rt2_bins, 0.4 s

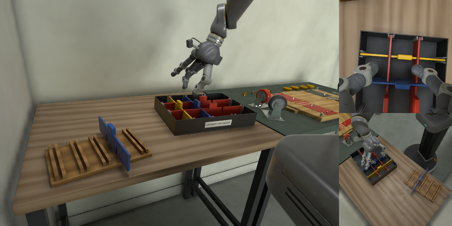R 651 175 147, -6 38 -92, 97 24 3, 63, tips 0 -45 175, 30 121 160, 0 41 178, -30 125 157. Camera -103 379 367, 91 -15 -40, -14 -99 7

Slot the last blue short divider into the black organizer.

0 81 187 130 128 128 138 167 128 131 128 128 128 128 128 125 128 128 128 128
